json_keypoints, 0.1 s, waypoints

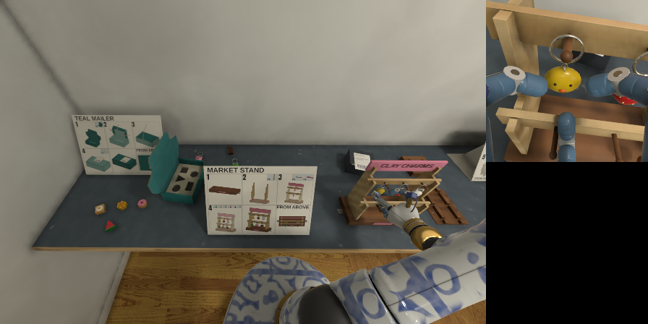R 470 -362 934, 94 7 -33, -6 -93 -37, 39, tips 0 -28 133, 24 13 133, -24 13 133. Base. Head 2 48. Camera 19 154 1605, 67 2 -74, 4 -100 0
{"arm": {"points": [356.7, -370.5, 973.6, 471.5, -334.3, 945.3, 468.0, -389.1, 923.2], "thumb": [0.0, -28.1, 132.9], "index": [24.0, 13.2, 132.7], "middle": [-23.8, 13.4, 132.8]}, "base": [0.0, 0.0, 0.000], "head": [0.035, 0.839]}

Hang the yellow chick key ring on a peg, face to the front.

{"arm": {"points": [356.4, -370.8, 972.6, 471.4, -334.6, 945.5, 468.2, -388.8, 923.0], "thumb": [0.0, -27.5, 132.8], "index": [24.4, 12.2, 132.7], "middle": [-23.9, 13.4, 132.7]}, "base": [0.0, 0.1, 0.000]}
